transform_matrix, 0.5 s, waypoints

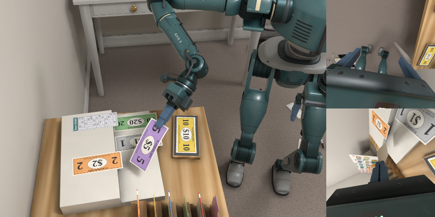R 469 -454 956, 77 -40 -50, -45 23 -87, 2. L 416 -17 1018, 0 0 -100, 0 -100 0, 110. Base. Camera 1140 -305 1809, -65 -13 -75, -20 98 0
right matrix: -0.456 -0.447 0.769 0.469 -0.890 0.226 -0.397 -0.454 0.004 -0.866 -0.501 0.956; gripper: 0.002
left matrix: 1.000 0.001 -0.001 0.416 0.001 -1.000 -0.001 -0.017 -0.001 0.001 -1.000 1.018; gripper: 0.110
base: 0.000 0.000 0.000

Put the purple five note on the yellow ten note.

right matrix: 0.161 -0.498 0.852 0.342 -0.987 -0.087 0.135 -0.387 0.006 -0.863 -0.505 0.921; gripper: 0.000
left matrix: 1.000 0.001 0.000 0.416 0.001 -1.000 0.000 -0.017 0.000 0.000 -1.000 1.018
